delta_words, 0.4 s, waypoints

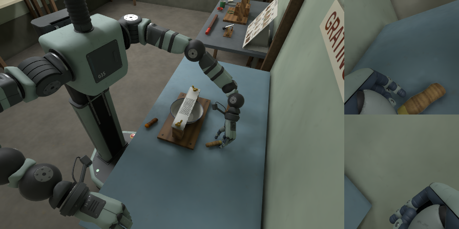R -97 489 103, 39 91 -14, 86 -41 -31, 0, tips 18 37 67, 15 40 105, 5 37 63, -8 34 56. L 225 732 479, -42 91 -9, -22 -1 98, 25, tips 13 -13 105, 13 -65 105, 6 -36 62, -8 -34 55. Base. Camera 751, 1 75 66, 100 -1 0

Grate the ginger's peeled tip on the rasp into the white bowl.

R right 0t500501500i500500500m500500500r500500500 L left 1 down 9 cw 1 open 1t500500500i500500500m500500501r500500500 B500500500
